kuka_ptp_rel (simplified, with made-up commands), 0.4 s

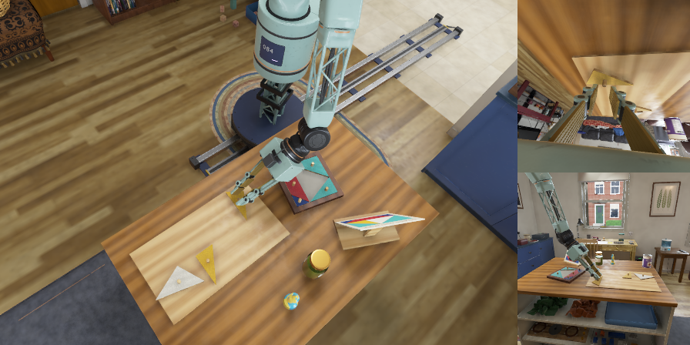R joints -34 54 108 87 -39 -27, 840 286 58, 57 -37 -73, 54 84 0, 32. Torso joints 172. Base. Camera 1285 527 1099, -46 -20 -86, -52 85 9

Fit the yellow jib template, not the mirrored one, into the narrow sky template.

PTP_REL {A1 0.10, A2 0.94, A3 -0.45, A4 -0.37, A5 -0.08, A6 0.50}
GRIP(8.6)
